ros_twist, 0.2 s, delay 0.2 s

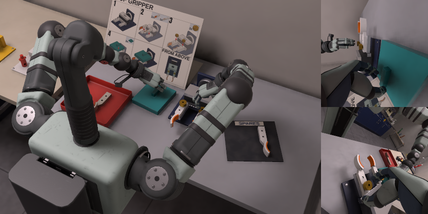R 539 -147 105, 6 -2 -100, -41 91 -4, 44, tips 12 11 104, 20 68 105, 5 68 105, -8 34 55. L 590 90 54, 57 -5 -82, 8 100 0, 33, tips 13 -16 104, 20 -62 105, 6 -61 105, -9 -34 55. Base. Camera -416 -481 1173, 60 33 -73, 48 -88 -1

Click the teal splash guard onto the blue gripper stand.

right_twist: {linear: {x: 0.048, y: -0.178, z: 0.059}, angular: {x: 0.35, y: -0.97, z: -1.22}}
right_gripper: {position: 0.044}
right_thumb: {thumb_x: 0.000, thumb_y: 0.000, thumb_z: 0.000}
right_index: {index_x: 0.000, index_y: 0.000, index_z: 0.000}
right_middle: {middle_x: 0.000, middle_y: 0.000, middle_z: 0.000}
right_ring: {ring_x: 0.000, ring_y: 0.000, ring_z: 0.000}
left_twist: {linear: {x: 0.002, y: -0.003, z: -0.018}, angular: {x: 0.00, y: 0.00, z: 0.00}}
left_gripper: {position: 0.021}
left_thumb: {thumb_x: 0.000, thumb_y: -0.011, thumb_z: 0.000}
left_index: {index_x: 0.000, index_y: 0.012, index_z: 0.000}
left_middle: {middle_x: 0.000, middle_y: 0.015, middle_z: 0.000}
left_ring: {ring_x: 0.000, ring_y: 0.000, ring_z: 0.000}
cmd_vel: {linear: {x: 0.000, y: 0.000}, angular: {z: 0.00}}
